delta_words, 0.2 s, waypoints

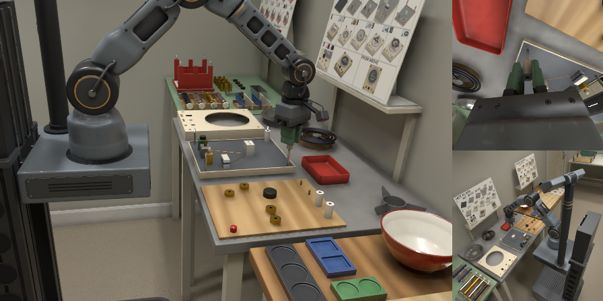R 194 400 1028, 1 100 0, -70 0 -71, 17. Base. Camera 501, 2 40 92, 100 -5 0

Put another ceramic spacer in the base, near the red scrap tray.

R down 5 close 17 B500500500
